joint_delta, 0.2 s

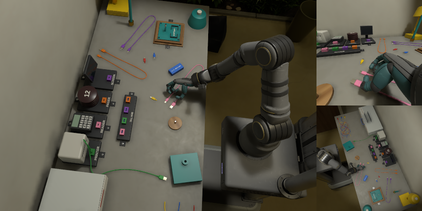R joints 66 31 13 130 96 44 -98, 400 -176 28, 37 60 -71, 85 -52 0, 14, tips 14 21 90, 14 58 92, 6 36 63. Torso joints 542. Base. Camera 438 381 1047, 2 -44 -90, -99 -12 4

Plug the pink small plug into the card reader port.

R493502510549567498425501t500499500i500501500m500500500 B500500500
